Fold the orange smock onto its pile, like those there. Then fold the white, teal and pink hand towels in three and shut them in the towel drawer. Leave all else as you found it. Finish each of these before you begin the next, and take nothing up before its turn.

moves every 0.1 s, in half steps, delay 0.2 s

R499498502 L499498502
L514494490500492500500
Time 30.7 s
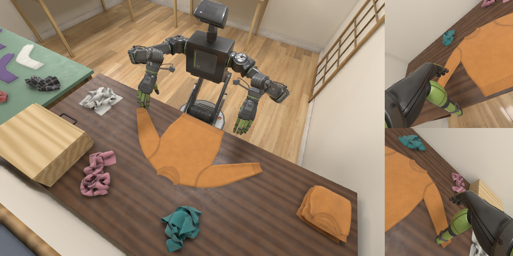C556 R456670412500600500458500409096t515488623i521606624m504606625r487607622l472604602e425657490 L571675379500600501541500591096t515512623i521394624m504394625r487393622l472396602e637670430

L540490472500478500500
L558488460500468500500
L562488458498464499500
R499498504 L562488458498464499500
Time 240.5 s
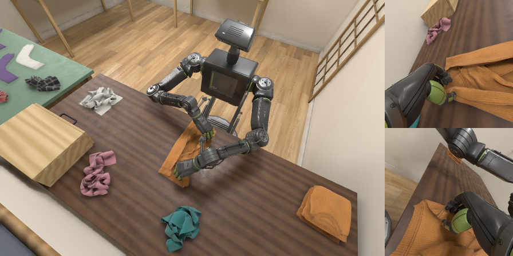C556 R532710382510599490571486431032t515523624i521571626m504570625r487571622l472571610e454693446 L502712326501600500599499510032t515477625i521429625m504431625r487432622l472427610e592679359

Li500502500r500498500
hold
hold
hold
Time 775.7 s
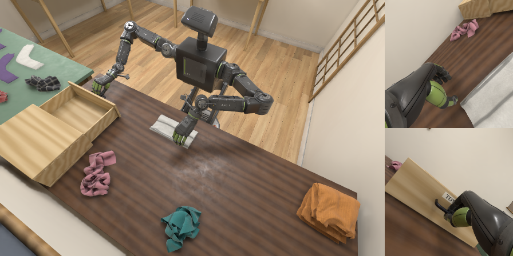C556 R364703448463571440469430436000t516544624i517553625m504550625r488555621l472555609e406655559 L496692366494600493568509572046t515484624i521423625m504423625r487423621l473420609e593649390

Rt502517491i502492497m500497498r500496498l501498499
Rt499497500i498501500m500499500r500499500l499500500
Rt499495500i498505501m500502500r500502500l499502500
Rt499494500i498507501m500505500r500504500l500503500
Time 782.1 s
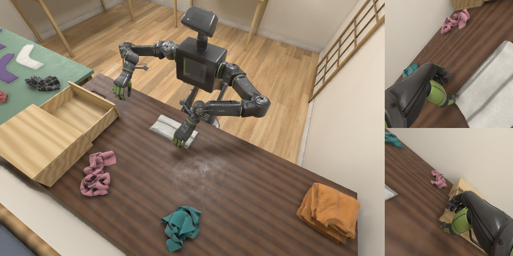C556 R416687428492596472464471411038t515520624i521574626m504574625r488574621l473576609e396678523 L497703367502600501572498570038t515479624i521427625m504426625r487426621l472424609e591653389

R558510446513494495500 L502502504
R557510448512494497500e515496410 L502504504501502498500
R559510449512494497500e520492414
R557510448515494496500e526494413 L502502501
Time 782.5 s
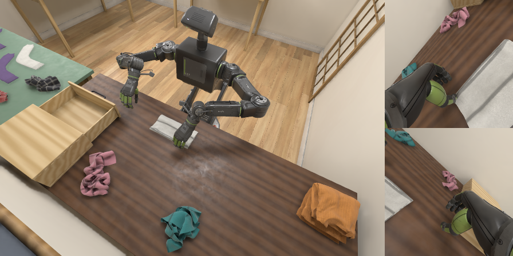C556 R428689417496599483467483407038t515520624i521574626m504574625r488574621l473576609e398681500 L497704368503600502572497569038t515479624i521427625m504426625r487426621l472424609e590653389

R557512448515494496500e531496416 L502504501
R556514449513494495500 L500504503503500500500
R554516452513494495500 L500504503
R545524461510496497500 L500504503501502498500
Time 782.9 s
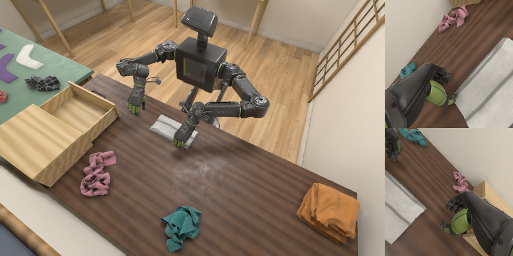C556 R439692407499600493471493405038t515520624i521574626m504574625r488574621l473576609e403680486 L497705368503600502572496569038t515479624i521427625m504426625r487426621l472424609e590653389

R537530470507496497500 L500506503501502498500
R530536475507496497500 L500508503501502498500
R528538478507496497500 L499508504502500497500
R528540478506498499500 L499508504502500497500
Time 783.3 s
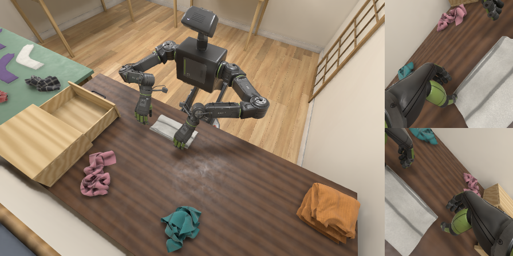C556 R450698397502600503475503403038t515520624i521574626m504574625r488574621l473576609e411681473 L497707368504600504573494568038t515479624i521427625m504426625r487426621l472424609e590654388

R525536479506498499500 L500506503501502498500
R517520487 L500504503
R507506497
hold
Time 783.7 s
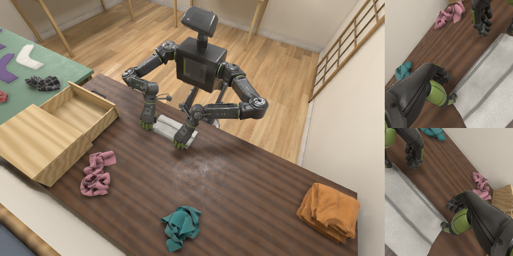C556 R456707392503600508477508403038t515520624i521574626m504574625r488574621l473576609e415684468 L497709368506600506574492567038t515479624i521427625m504426625r487426621l472424609e589655388

hold
R498498503500500500500
hold
L499496502
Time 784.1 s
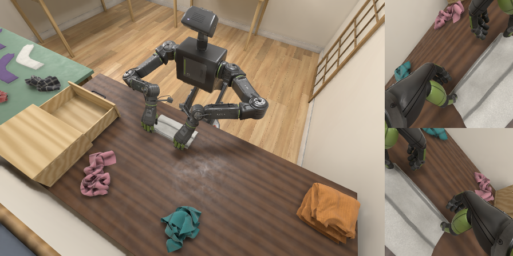C556 R456707392503600508477508403038t515520624i521574626m504574625r488574621l473576609e415684468 L497709368506600506574492567038t515479624i521427625m504426625r487426621l472424609e589655388

L498496503
hold
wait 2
R499506502500498500500 L500506503
R499516502 L500514503
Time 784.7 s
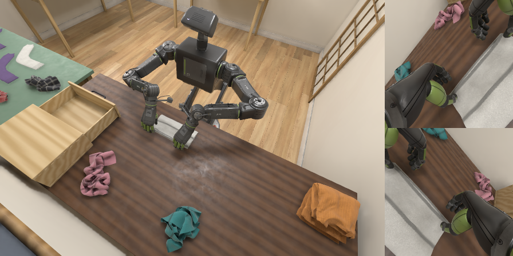C556 R456707392503600508477508403038t515520624i521574626m504574625r488574621l473576609e415684468 L497709368506600506574492567038t515479624i521427625m504426625r487426621l472424609e589655388

R499522502502496501500 L500520503
R499522502 L499520502501500498500
R499520502499496502500 L500520503
R499520502 L500516503
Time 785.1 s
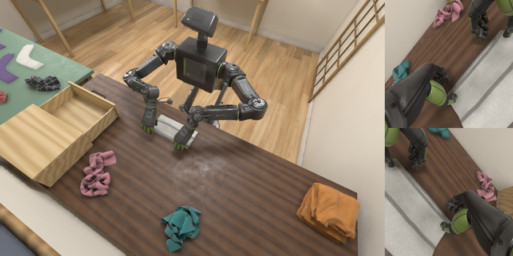C556 R456711392503600509479509403038t515520624i521574626m504574625r488574621l473576609e415686469 L497712369506600506574491567038t515479624i521427625m504426625r487426621l472424609e589656388

R500512503500498500500 L500510503
Le497492500
hold
hold
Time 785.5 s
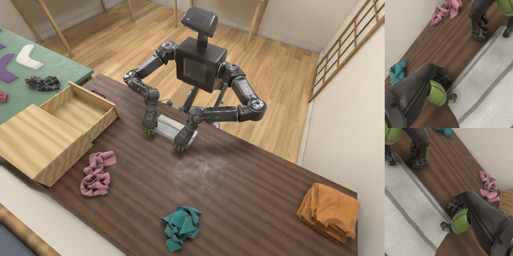C556 R456715392502600509480509402038t515520624i521574626m504574625r488574621l473576609e415688470 L497716369507600506573491567038t515479624i521427625m504426625r487426621l472424609e588658388

hold
hold
R499498502
hold
R498498503
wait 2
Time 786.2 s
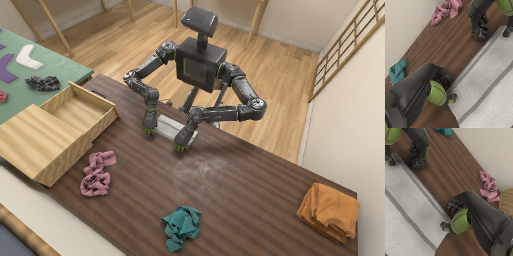C556 R455715392502600509480509402038t515520624i521574626m504574625r488574621l473576609e415688470 L497716369507600506573491567038t515479624i521427625m504426625r487426621l472424609e588656388

hold
R499500502
L500500503
R500502503
R500502503 L500502503
R500502503
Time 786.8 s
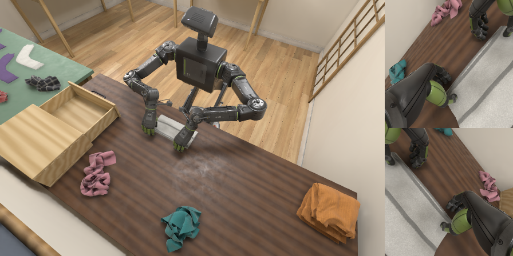C556 R455715392502600509480509402038t515520624i521574626m504574625r488574621l473576609e415688471 L497716369507600506573491567038t515479624i521427625m504426625r487426621l472424609e588657388

R500502503 L499502502
hold
L500502503
Li500500501
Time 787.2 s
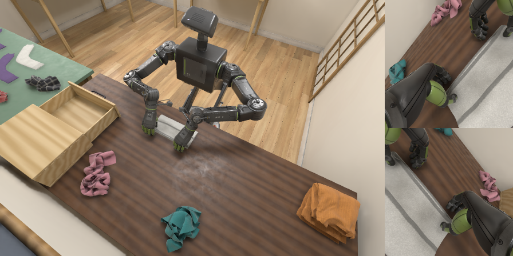C556 R455715392502600508480508402038t515520624i521573626m504574625r488574621l473576609e415689471 L497716369506600506573491567038t515479624i521427625m504427625r487426621l472424609e588657388

hold
Li500499501
Rt500505500i500494500m500495500r500496500l500495500 Lt500495500i500505500m500505500r500505500l500504500
R501502506 L504502505i500506500
R501502508t500505500m500495500r500496500l500495500 L505502506t500495500m500505500r500505500l500504500
R501502508t500505500i500494500m500495500r500496500l500495500 L507502507t500495500i500506500m500505500r500505500l500505500
R501502508t500504500i500494500m500495500r500496500l500495500 L505502506t500496500i500506500m500505500r500505500l500505500
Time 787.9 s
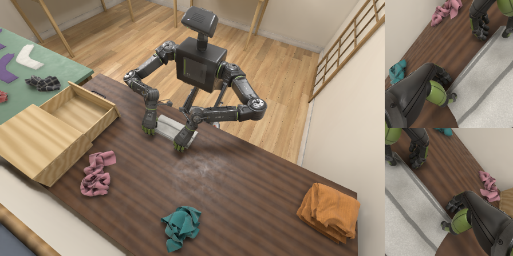C556 R456715393502600508480508402030t515524624i521569626m504569625r488570621l473572609e415689471 L497716369506600506574491567030t515476625i521431626m504431625r487430621l472428609e589657388

R500502510t500504500i500494500m500495500r500496500l500495500 L505502506t500496500i500506500m500505500r500505500l500505500
R500502510t500504500i500494500m500495500r500496500l500495500 L505500506t500495500i500507500m500505500r500505500l500506500
R501502508t500504500i500494500m500495500r500496500l500495500 L505500506i500507500m500505500r500505500l500506500
R501502508t500504500i500493500m500495500r500496500l500495500 L505502506t499495500i500507500m500505500r500505500l500506500
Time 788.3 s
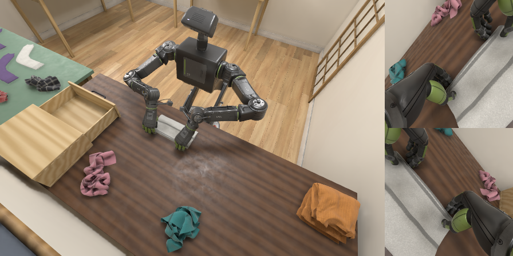C556 R456715394502600508480508402021t515528625i521564626m504564625r488566621l473567609e414689472 L498716370506600506573491567021t515471625i521436626m504436625r487435622l472432609e589657388

R501502508t500505500i500493500m500495500r500496500l500495500 L505502506t499495500i500507499m500505500r500505500l500506500
R501502508t500505500i500492499m500495500r500496500l500495500 L505500506t500495500i500508499m500505500r500505500l500506500
R500502510t499505500i500492499m500495500r500496500l500495500 L505500506t500494500i500508499m500505500r500505500l500506500
R500502510t499506500i500491499m500494500r500496500l500495500 L507500505t500493499m500506499r500505500l500506500
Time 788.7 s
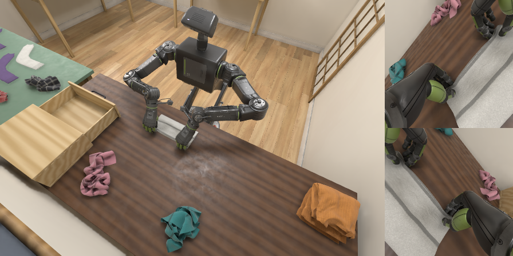C556 R456715395502600508480508402011t516533625i521558626m504559625r488562621l473561609e414689472 L499716371506600506574491567009t515466625i521443626m504441626r487441622l472440610e590657388

R500502510t499506499i500492498m500494499r500496500l500495500 L507502505t500493499i500508498m500506499r500505500l500506500
Rt499507499i500493498m500494499r500496500l500495500 Lt499492499i500504498m500506499r500505500l501506500
R498504506t499506499i499497499m500494499r500496500l500495500 L503502502t499496499m500506500r500505500
Rt500513496i499492497m500497498r500491500l500495500 L503502502t499497499m500506499r500505500
